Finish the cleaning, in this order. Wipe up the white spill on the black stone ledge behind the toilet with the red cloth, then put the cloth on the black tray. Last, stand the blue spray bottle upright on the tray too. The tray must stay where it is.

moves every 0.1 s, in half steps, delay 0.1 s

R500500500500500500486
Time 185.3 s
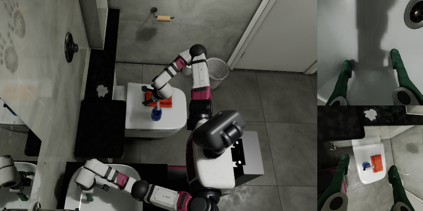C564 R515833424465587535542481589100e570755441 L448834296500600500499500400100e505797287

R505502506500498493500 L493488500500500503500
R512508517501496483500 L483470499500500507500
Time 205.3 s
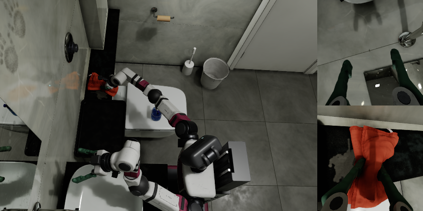C564 R442885467448581526534492594025e525843427 L443759304413550503495496400100e502790292

R457512467
R474514455500502497500
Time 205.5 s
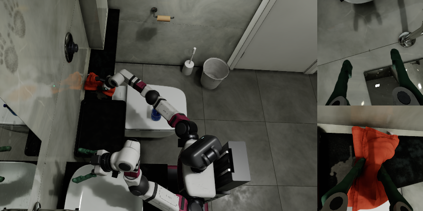C564 R438885465446580527534491594025e522842425 L443759304413550503495496400100e502790292

R493514450496502492500
R515514454494502488500
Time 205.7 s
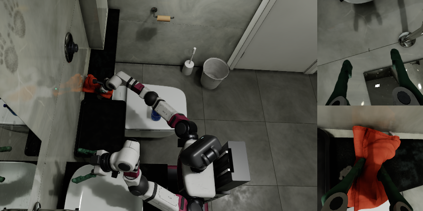C564 R435885460447580528534490593025e520843423 L442759304413550502495496400100e502790292

R529508462493500487500
R529486475491498488500
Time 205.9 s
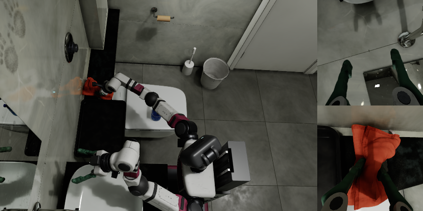C564 R437885455450582526534491594025e521845423 L442759304413550502495496400100e502790292

R523456487493498492500 L499500504
R513424487498498499500
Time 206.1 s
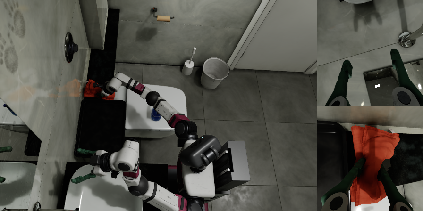C564 R440883452453585523532492594025e523846425 L442759304414550502495496400100e502790292

R507412475502498501500
R509426449498494499500 L502500497
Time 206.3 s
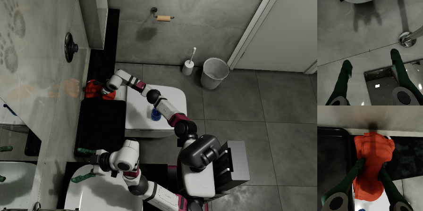C564 R441874451452585523531492595025e524843426 L442759305414550502495496400100e502790292

R513448427494490495500
R515476408492488491500
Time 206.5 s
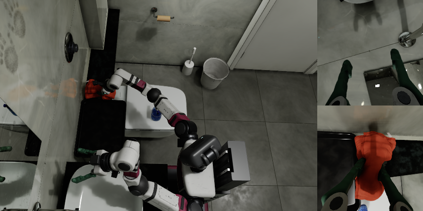C564 R442866444452585521528493596025e524840427 L442759304413550502495496400100e502790292

R515496395490486490500
R515504395490486490500
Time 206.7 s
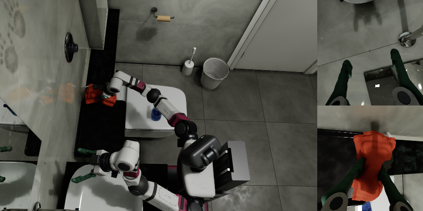C564 R444864434454587516524494597025e524841427 L442759304413550502495496400100e502790292

R516506407489486491500
R513504427490488493500
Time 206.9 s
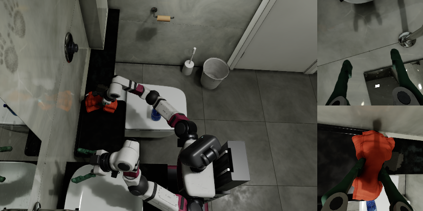C564 R445865423456589512520497598025e522843425 L442759304414550502495496400100e502790292

R509504452
R504502475497496498500
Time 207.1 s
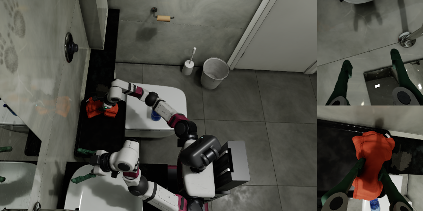C564 R447865416458590508516499599025e521845423 L442759304414550502495496400100e502790292

hold
hold
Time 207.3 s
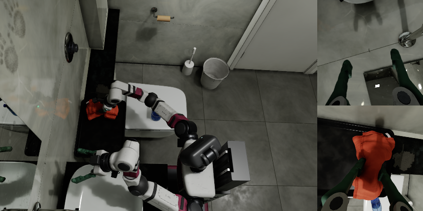C564 R447865414459591507516499599025e520846422 L442759304414550502495496400100e502790292

R500500500499498502500
L500500500
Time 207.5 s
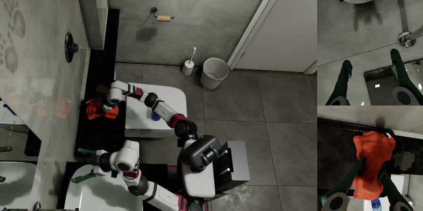C564 R447865414459591507516500599025e520845422 L442759304414550502495496400100e502790292

hold
hold
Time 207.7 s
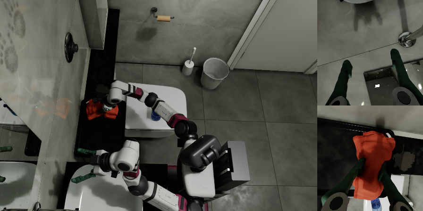C564 R447865414458591507515500599025e520846422 L442759304414550502495496400100e502790292

hold
hold
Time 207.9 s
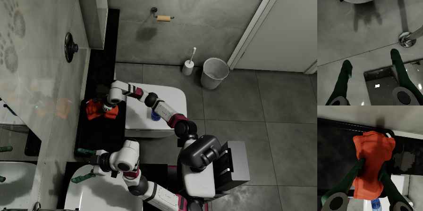C564 R447865414458591507515500599025e520846422 L442759304414550502495496400100e502790292

R501500498500496500500
hold
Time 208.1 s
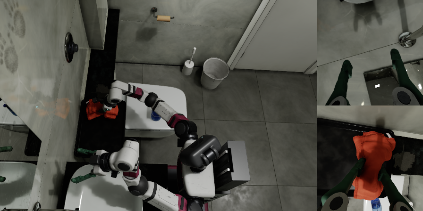C564 R447865414458591507515500599025e520846422 L442759304414550502495496400100e502790292

hold
R500498500
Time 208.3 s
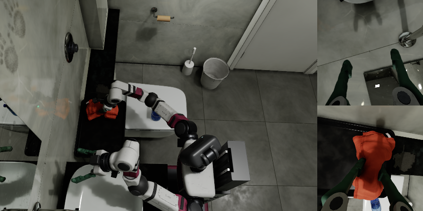C564 R447865414458591506514500599025e520846422 L442759304414550502495496400100e502790292

hold
hold
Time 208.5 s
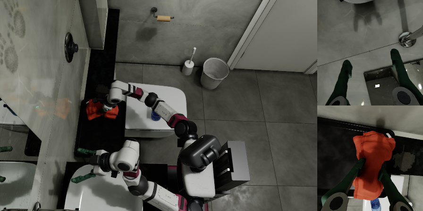C564 R447865414458591506514500599025e520846422 L442759304414550502495496400100e502790292

hold
hold
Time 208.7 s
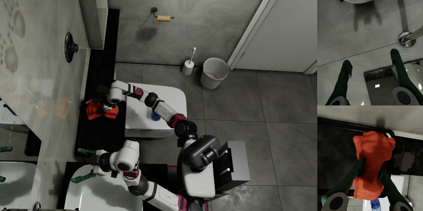C564 R447865414458591506514500599025e520846422 L442759304414550502495496400100e502790292

hold
R501502498
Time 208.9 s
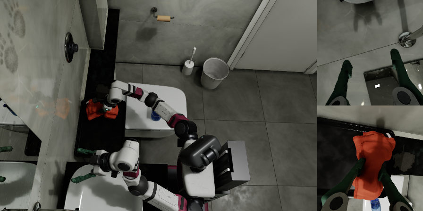C564 R447865414458591506514500599025e520846422 L442759304414550502495496400100e502790292

R501516498
R500530500
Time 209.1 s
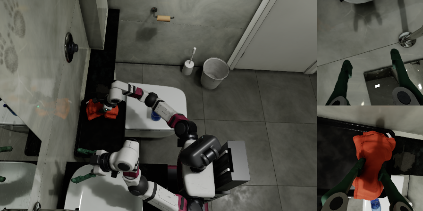C564 R447866414458591506514500599025e520846422 L442759304414550502495496400100e502790292

R498540499
R500546500
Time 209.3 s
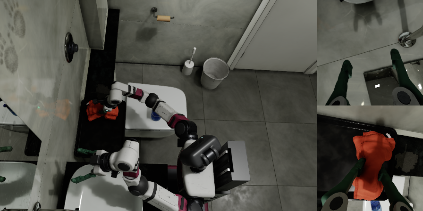C564 R447870414458591506514500599025e521848422 L442759304414550502495496400100e502790292

R500548500
R501546498
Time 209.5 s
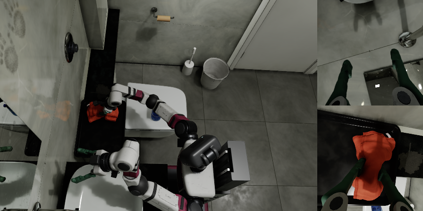C564 R447875414458591506514500599025e522850422 L442759304414550502495496400100e502790292

R501540498
R500530500500500500540
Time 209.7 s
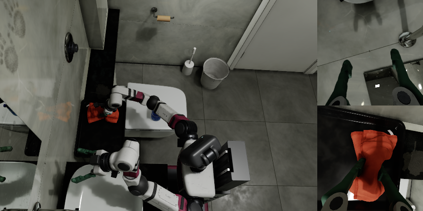C564 R447880414458591506514500599025e524853421 L442759304414550502495496400100e502790292

R500516500500500500540
R501504498498500499540
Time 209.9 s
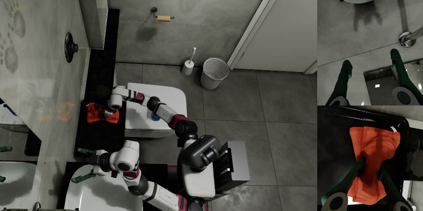C564 R447883414458591507515499599025e524855421 L442759304414550502495496400100e502790292

R501500498498500499540
R500500500499500502536
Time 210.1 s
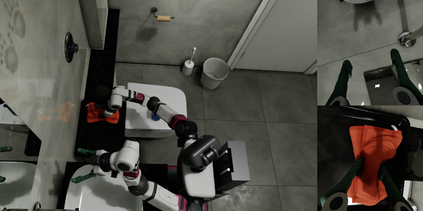C564 R447883414459591506515500599035e524856421 L442759304413550502495496400100e502790292

hold
hold
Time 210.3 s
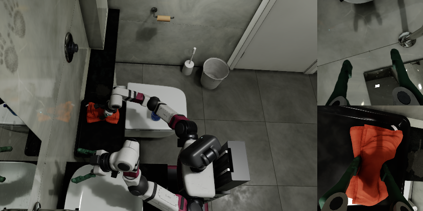C564 R447883414458591506515500599052e525856421 L442759304414550502495496400100e502790292

hold
hold
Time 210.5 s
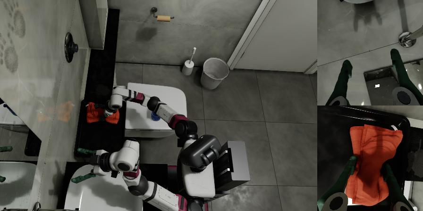C564 R447883414458591506515500599068e525856421 L442759304413550502495496400100e502790292

hold
hold
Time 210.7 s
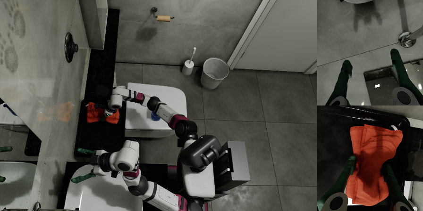C564 R447883414458591506515500599068e525856421 L442759304414550502495496400100e502790292

hold
hold
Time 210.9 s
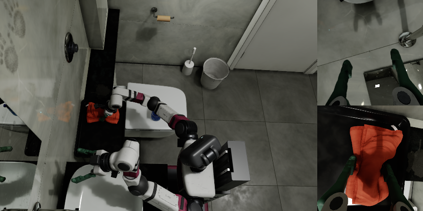C564 R447883414458591506515500599068e525856421 L442759304414550502495496400100e502790292

R500496500 L500494500
R500486500e498486499 L500484500e502484501
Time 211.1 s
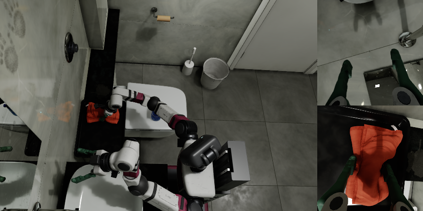C564 R447883414458591506515500599068e525856421 L442759304414550502495496400100e502790292

R500472500e498472499 L503472500e500474500
R501460498e498462499 L503462500e500462500
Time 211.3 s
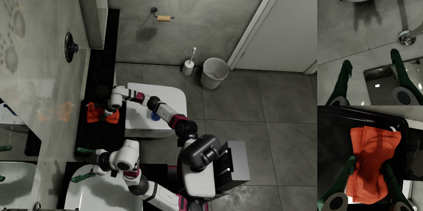C564 R447881414458591506515500599068e525854421 L442757305413550502495496400100e502788292

R501450498e497456500 L501452498e504452501
R500450500e497454500 L500452500e506450499
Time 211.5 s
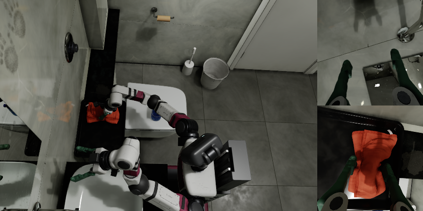C564 R447876414458591506515500599068e525850421 L442752305414550502495496400100e502784292

R500458500e498458499 L500458500e503458500
R500462500e500460500 L500460500e500462500
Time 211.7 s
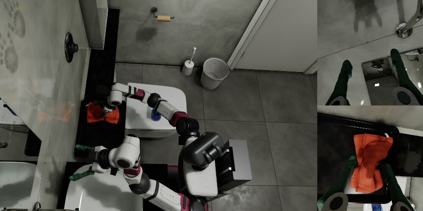C564 R447871414458591506515500599068e524845421 L442747304414550502495496400100e503778292

R500462500e500460500 L500460500e498462499
R500458500e500458500 L501458498e500458500
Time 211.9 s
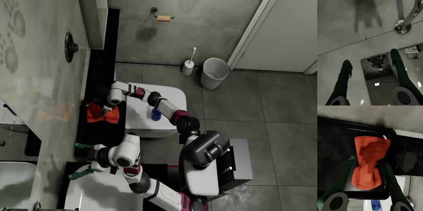C564 R447866414458591506515500599068e524841421 L442742305414550502495496400100e503774292

R500458500e498458499 L501460498e500460500
R500460500e500460500 L500462500e500462500
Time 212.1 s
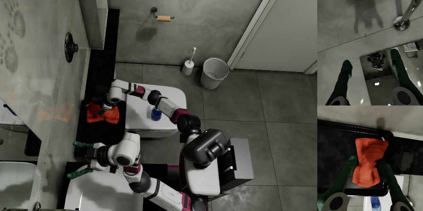C564 R447862414458591506515500599068e524836421 L442737304414550502495496400100e503769292

R500462500e500462500 L500462500e500462500
R500462500e500462500 L500462500e500462500
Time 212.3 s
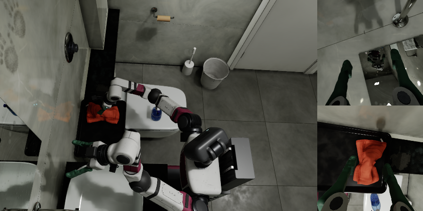C564 R447857414458591506515500599068e524832421 L442733304414550502495496400100e503765292

R501462498e500462500 L500462500e500462500
R501464498e500462500 L500464500e497464500
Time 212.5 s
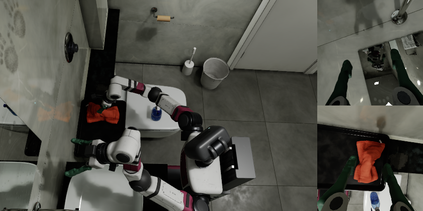C564 R447853414458591506515500599068e524827421 L442729304414550502495496400100e503761292

R500472500e502466497 L501472498e492474501
R500486500e501480498 L501486498
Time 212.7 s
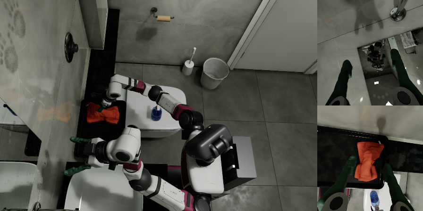C564 R447849414458591506515500599068e524823421 L442725304413550502495496400100e503756292

hold
hold
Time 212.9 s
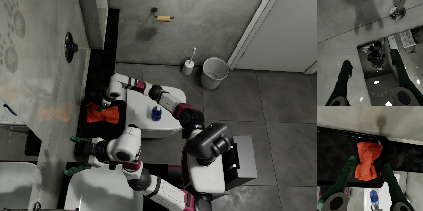C564 R447848414458591506515500599068e525821421 L442724304413550502495496400100e502755292

hold
hold
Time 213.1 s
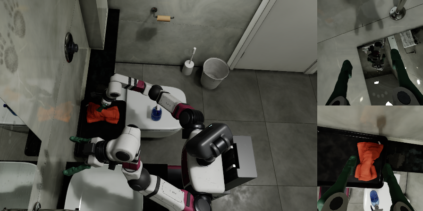C564 R447849414458591506515500599068e525821421 L442724304414550502495496400100e502755292

R504498501500500500492
R521504506500508500500
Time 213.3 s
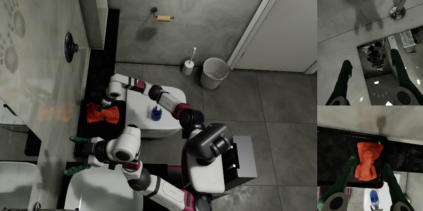C564 R447848414458591506515500599068e525821421 L442724304414550502495496400100e502755292

R540512513501518498500
R564518521501528498500
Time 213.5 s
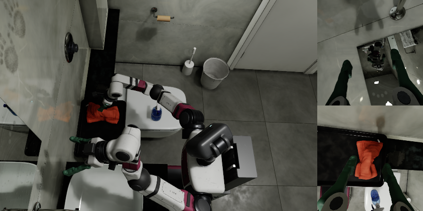C564 R450849415458591508519500598065e526821422 L442724304414550502495496400100e502755292

R586524526501536496500 L502498501
R597528529500538493500
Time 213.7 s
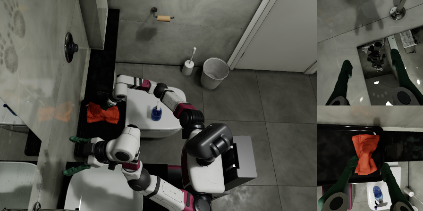C564 R458852417460591514531499595060e532822425 L442724304414550502495496400100e502755292

R600530531502540491500
R601530532504542491500
